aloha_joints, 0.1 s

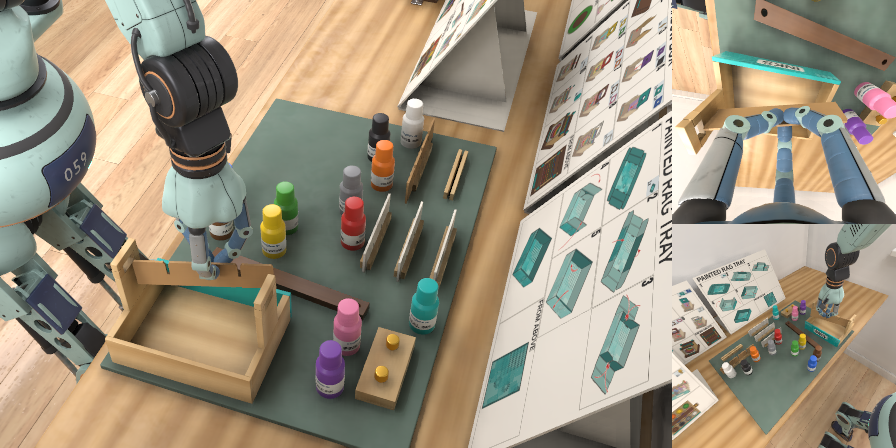R joints 27 23 114 2 33 -6, 386 -219 130, 3 -7 -100, 93 -37 5, 3, tips 0 -9 146, 8 3 145, -9 7 146. Torso joints 270. Base. Camera 676 -772 821, -17 68 -72, 97 26 2
[0.471, 0.400, 1.988, 0.028, 0.572, -0.107, 0.02, 0.000, -0.009, 0.146, 0.008, 0.003, 0.145, -0.009, 0.007, 0.146, 0.270, 0.000, 0.000, 0.000]

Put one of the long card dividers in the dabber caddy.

[0.469, 0.430, 2.000, 0.011, 0.523, -0.073, 0.00, 0.000, -0.005, 0.144, 0.003, 0.000, 0.143, -0.002, 0.003, 0.143, 0.270, 0.000, 0.000, 0.000]
